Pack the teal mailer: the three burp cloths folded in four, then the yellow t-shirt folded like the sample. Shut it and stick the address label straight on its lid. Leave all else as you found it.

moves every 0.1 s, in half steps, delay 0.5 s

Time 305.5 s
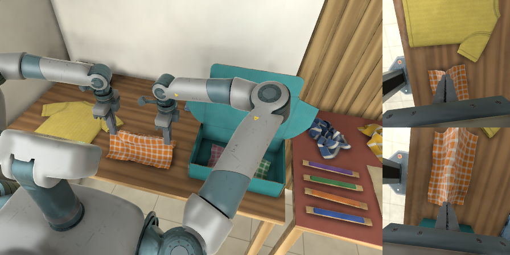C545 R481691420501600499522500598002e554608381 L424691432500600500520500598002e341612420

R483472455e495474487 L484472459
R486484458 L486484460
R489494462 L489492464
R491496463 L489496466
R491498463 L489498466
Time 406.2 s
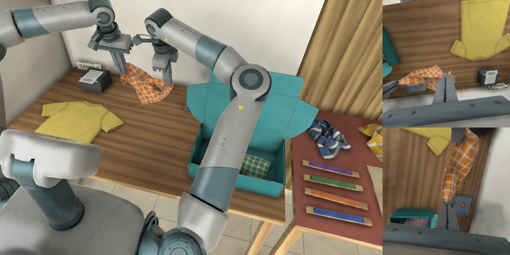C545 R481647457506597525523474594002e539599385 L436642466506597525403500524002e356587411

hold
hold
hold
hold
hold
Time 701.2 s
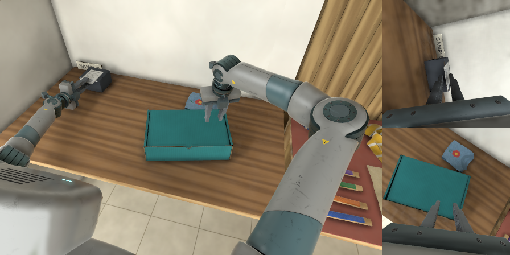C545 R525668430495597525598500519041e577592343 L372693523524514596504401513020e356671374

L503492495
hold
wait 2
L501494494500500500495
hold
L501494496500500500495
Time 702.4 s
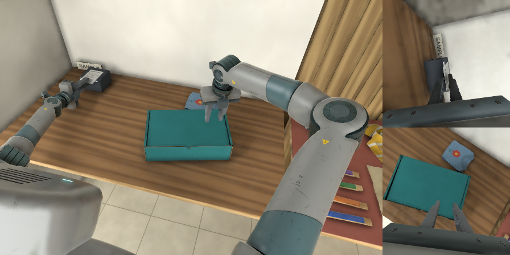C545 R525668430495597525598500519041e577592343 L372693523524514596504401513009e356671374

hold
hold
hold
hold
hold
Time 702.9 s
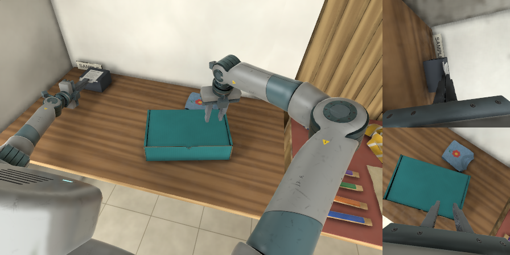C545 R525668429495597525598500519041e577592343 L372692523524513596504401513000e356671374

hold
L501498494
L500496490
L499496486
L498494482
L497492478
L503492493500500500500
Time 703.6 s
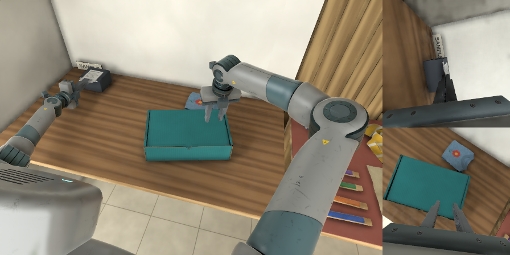C545 R525668430495597525598500519041e577592343 L372692523524513596504401513000e356671374

hold
hold
hold
hold
hold
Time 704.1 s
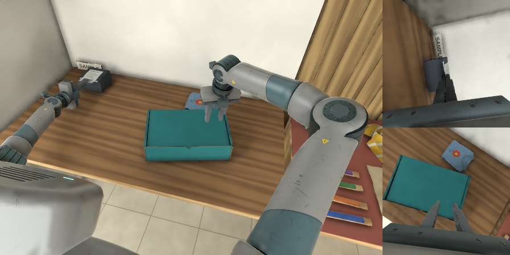C545 R525668430495597525598500519041e577592343 L371692522524513596504401513000e352670372

hold
L501492494
L500490490
L499488486
L500488482
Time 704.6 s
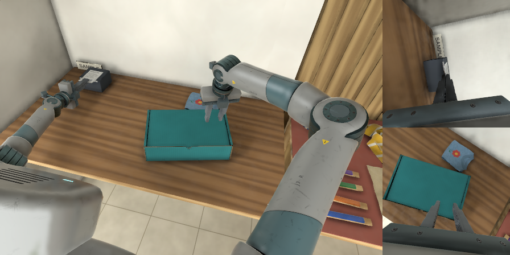C545 R525668430495597525598500519041e577592343 L372692523524513596503401513000e354670373

L497486480
L500488482
L498488482
L500488484
L500486484
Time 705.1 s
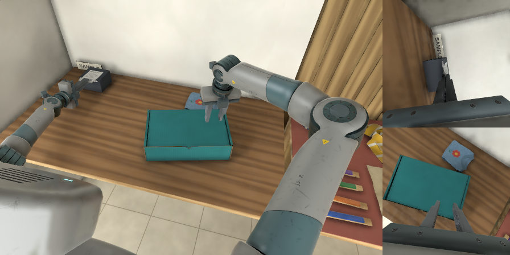C545 R525668430495597525598500519041e577592343 L371691522524513596503401513000e351669372

L500488484
L500486484
L498488484
L500488484
L498490484
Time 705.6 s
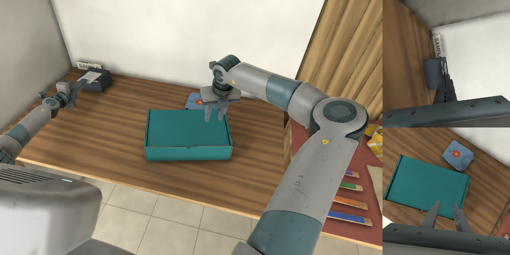C545 R525668430495597525598500519041e577592343 L370690519524513596503401513000e345667370

hold
L500492492
hold
hold
hold
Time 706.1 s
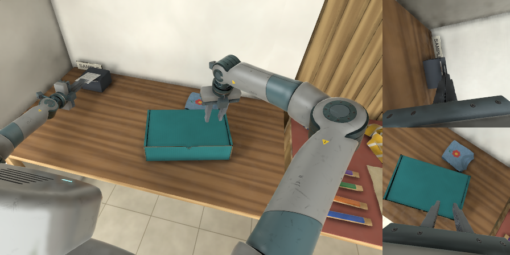C545 R525668430495597525598500519041e577592343 L370688516524513596503401513000e340663368

hold
hold
L503496497
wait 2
L503496497
hold
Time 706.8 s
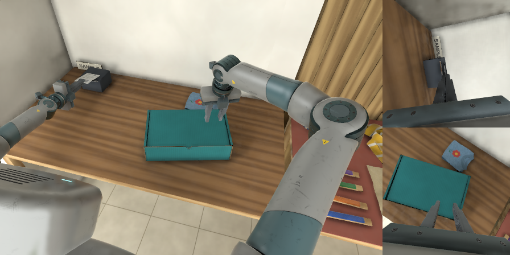C545 R525668430495597525598500519041e577592343 L370688516524513596503401513000e339662368

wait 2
L508480490
L510468481498500500500
L514456472496500501500
L514458466492500502500
L520462462492500502500
L524466461492500502500
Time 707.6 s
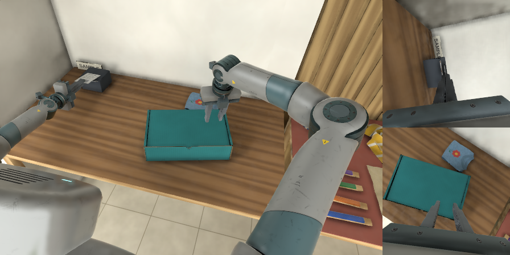C545 R525668430495597525598500519041e577592343 L370688516524513596503401513000e339662368

L531470458492500502500
L541472455492500502500
L552474451493502504500
L564474448495502503500
L575476443494502501500
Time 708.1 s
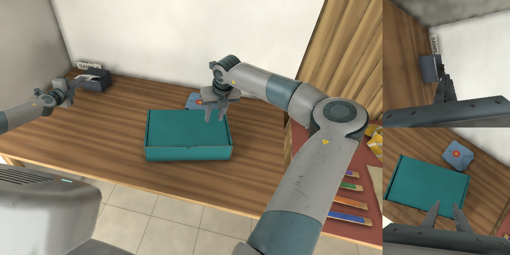C545 R525668430495597525598500519041e577592343 L374680509524517596504401517000e329643368

L587476440494502501500
L596478438494502501500
L602478435494502501500
L608480433494502501500e526472525
L609480431494502501500
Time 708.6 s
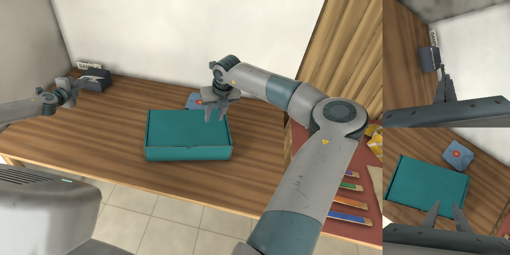C545 R525668430495597525598500519041e577592343 L385675500524522595506402521000e326631367

L611484430495502503500
L611488430492504502500
L608488433e546484536
L602490435494502501500
L576494449
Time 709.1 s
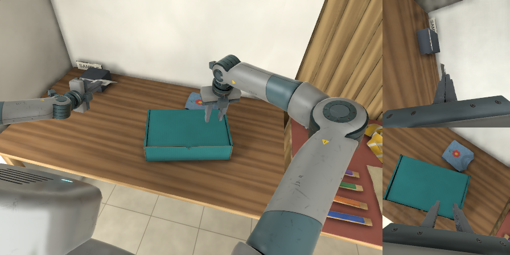C545 R525668430495597525598500519041e577592343 L406671487525526593507403525000e329624370

hold
L516498488
L503498495
L501498496500502500500
hold
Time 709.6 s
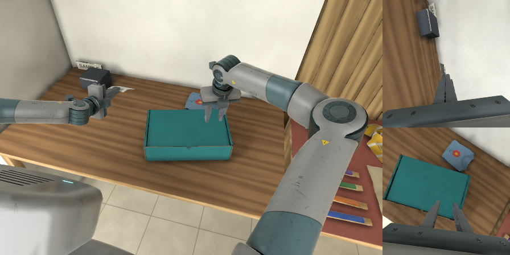C545 R525668430495597525598500519041e577593343 L427669473526530592508405529000e337621377

hold
L529498477500498500500
L558498457500496500500
L586500436500494500500
L594500428500494500500e576508544
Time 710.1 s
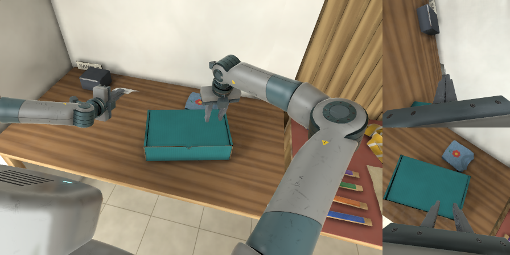C545 R525668430495597525598500519041e577593343 L429669472526531592509405529000e338621377

L596498422500492500500e589508547
L596498420e597510545
L596500420500492500500e601514544
L595502422e610518540
L593500422502492500500e612518537
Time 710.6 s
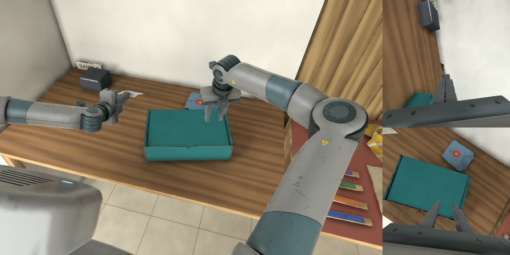C545 R525668430495597525598500519041e577593343 L440669463524531592508405530000e346623382

L589500425
L586500430502492500500
L583502435
L579502442500492500500
L574502447500492500500e609516509
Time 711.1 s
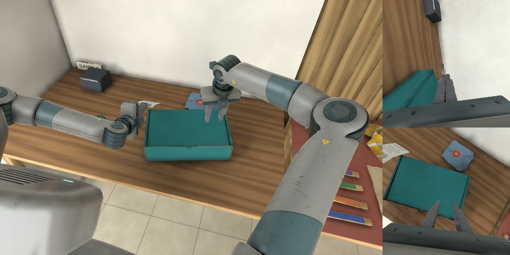C545 R525668430495597525598500519041e577592343 L460670447519531593506405530000e366625391

L568504457500492500500
L562502467502494500500
L554504477504492499500
L549504482504492499500
L546508485506490501500
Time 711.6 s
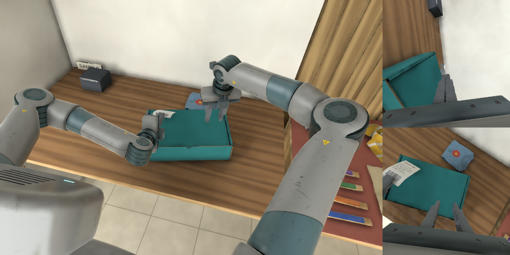C545 R525668430495597525598500519041e577592343 L478670434514530594504405530000e390630395

L544510487506490501500
L542510488506490501500
L539512491506490499500
L535514494506490499500
L530514497506490499500
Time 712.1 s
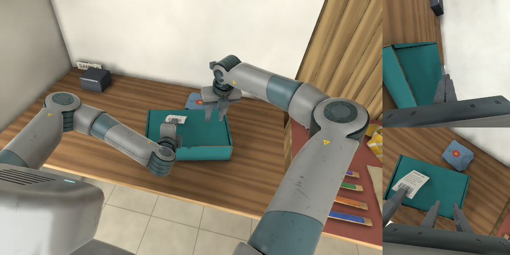C545 R525668430495597525598500519041e577592343 L490672429509528596503404528000e407634395

L527514502506490501500e552514486
L521516503506490501500
L513510503
hold
hold
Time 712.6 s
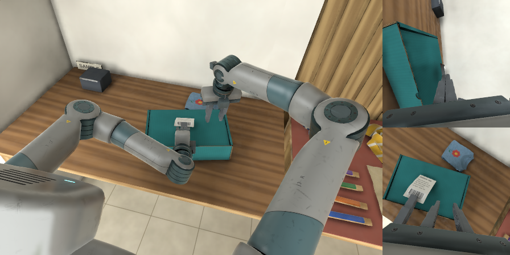C545 R525668430495597525598500519041e577592343 L498675428501524597500403524000e421639392

hold
hold
hold
L496500499
L494500499
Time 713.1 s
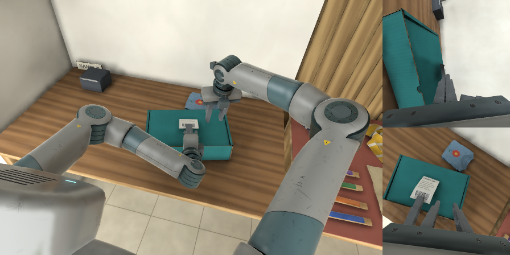C545 R525668430495597525598500519041e577592343 L501677429497521598500402521000e427640390

hold
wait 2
R498498499
R497498507 L497494505500498500500
R495496515498502500500 L496492509498496499500
R491496521498504500500 L497490513
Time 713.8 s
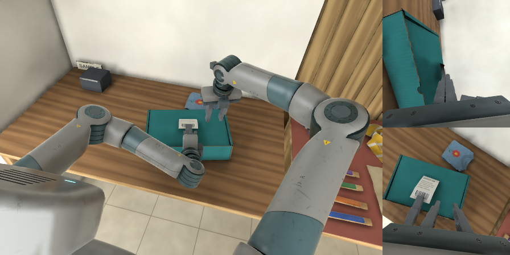C545 R525668430495597525598500519041e577592343 L501677429497521598500402521000e426640390

R487496524498504499500 L497490513498496499500
R483496525498504499500 L496492511498496499500
R480496527500504498497 L498492509
R478496528500504500500 L499496504498496499500
R475498526500504500500 L499496502
R481498517 L498498500498498500500
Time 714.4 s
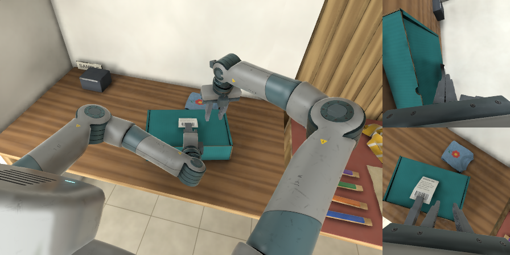C545 R525668432495597524598501518041e574593345 L501676430495522597499402522000e426640390

hold
hold
hold
hold
hold
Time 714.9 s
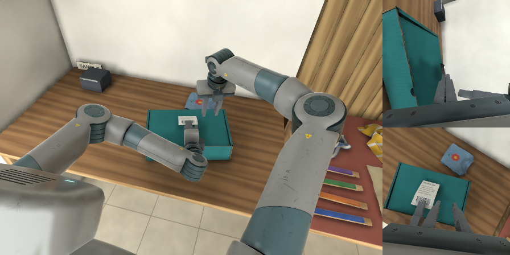C545 R521668438496597523599500515038e567594350 L501676432493524597498403524000e427640390

R498498499
R496498499
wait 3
R480504511498502499500 L497502497
R460512524496504499500 L499506496
R446518533496506499500 L497510497
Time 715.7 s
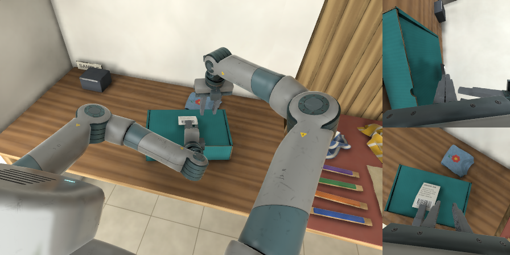C545 R520668439496597523599500515038e566594350 L501676432493524597498403524000e427640390

R447520535496508499500 L498512499
R452518530496508499500 L497512497
R458518522496506499497 L499510494
R464518515498506499500 L501510494500502500500
R470520511 L499510496
R474520510 L499512496502502500500
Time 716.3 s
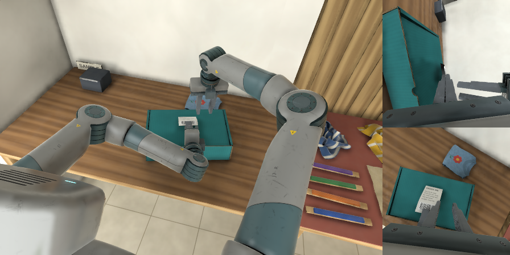C545 R514670443497598521599500513038e557596356 L501677432493524597498403524000e427641390

R476520510500502500500 L499512496
R475520508498502500500 L501512494502500500500
R477520506 L501510494
R481520505500502500500 L499508494
R484520502500502500500 L499508494
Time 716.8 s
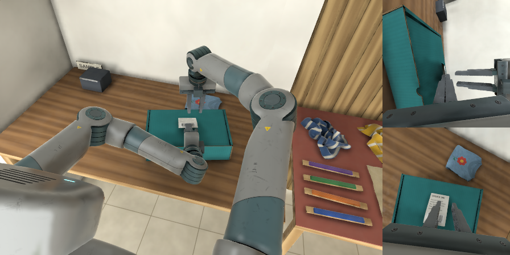C545 R506674448499598518600500508035e547600360 L501680432493524597498403524000e427642389

R490522500500504500500 L499508494502500500500
R492520500 L499508494
R496514499 L499506494
L499502496
R500500498500500498500
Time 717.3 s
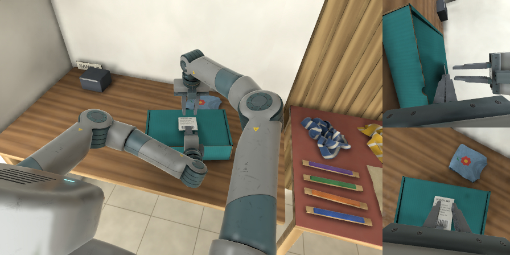C545 R502679450499598518600500507035e542604363 L501682431494523597498403523000e427644389

hold
hold
hold
R500504498
R500510498
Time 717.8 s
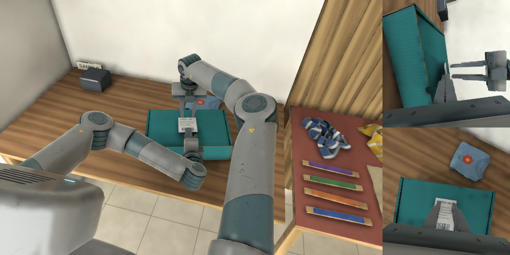C545 R501683450499598517600500506035e541605363 L501684430494522597498403522000e427646388

R500516500500500502500
R500518500
R500520500
R498518500
hold
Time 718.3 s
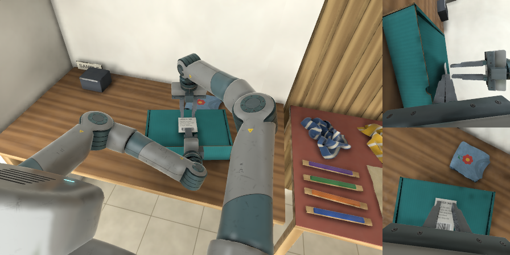C545 R501683450500599517600499506035e540606364 L501684430494523597498403522000e427646388

hold
R500500498
hold
hold
hold
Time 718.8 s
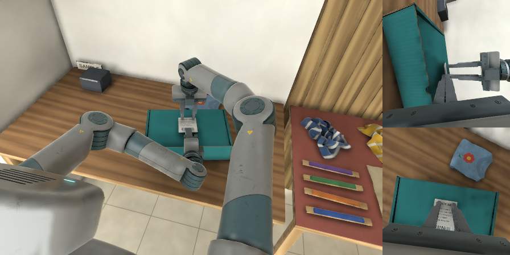C545 R501687451499599517600500506035e540609364 L501684430494523597498403522000e427646388

hold
R500502498
R500506498
R500508498
R500510498
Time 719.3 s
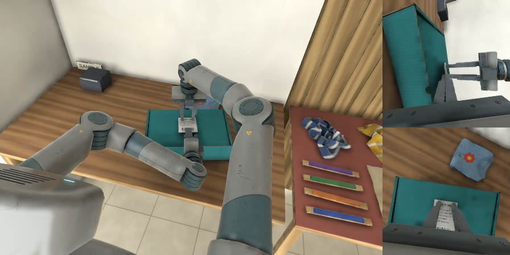C545 R501688451499599517600500506035e540609364 L501684430494523597498403522000e427646388

R498510500
hold
hold
hold
hold
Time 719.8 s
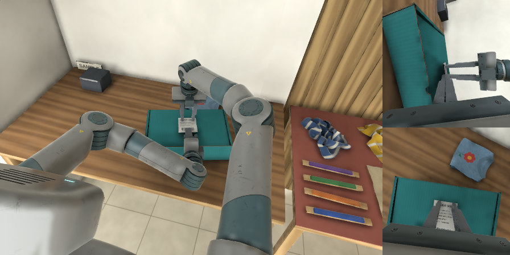C545 R501689451499599517600500506035e540609364 L501684430494523597498403522000e427646388

hold
hold
hold
hold
hold
hold
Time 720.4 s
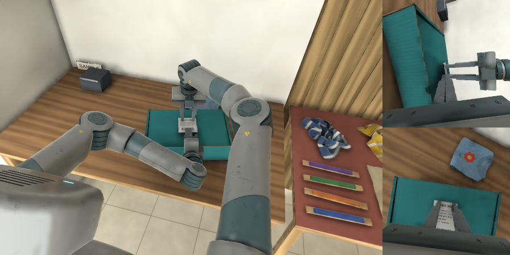C545 R501689451499599517600500505035e539610364 L501684430493523597498403522000e427646388

hold
hold
L500498498500500500515
L500496498
R500508498
hold
L498498499
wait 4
